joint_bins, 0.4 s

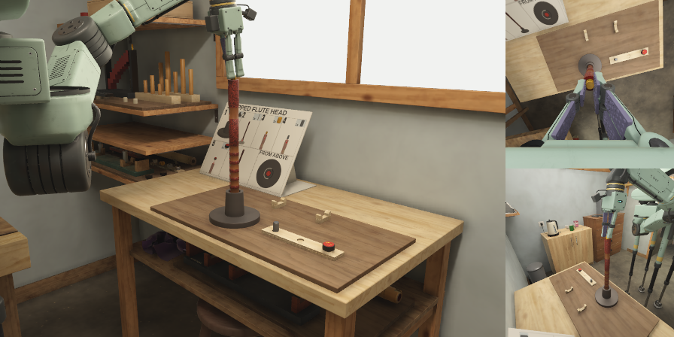R joints -75 117 65 74 70 110 -10, 686 272 1149, 15 0 -99, 1 -100 0, 13. Torso joints 614. Base. Camera 165 -726 1190, 49 84 -25, 87 -50 0

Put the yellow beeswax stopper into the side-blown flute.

127 128 128 129 128 128 128 59 128 128 128 128
